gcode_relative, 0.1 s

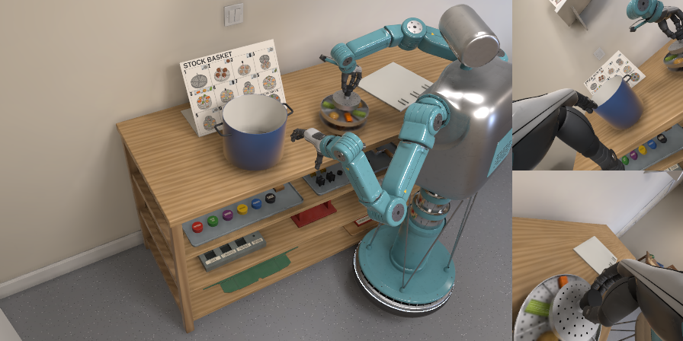R 467 31 1016, 0 0 -100, -6 -100 0, 30, tips 16 24 124, 24 68 125, 6 69 125. L 293 521 1092, 34 -6 -94, -93 16 -34, 96, tips 15 12 123, 21 -106 124, 4 -106 125. Base. Camera -350 1477 2128, 47 -53 -70, -72 -69 3

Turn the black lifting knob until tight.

T1 G91 G1 X0.0 Y0.0 Z0.0 A0.0 B0.0 C0.0 S14.6
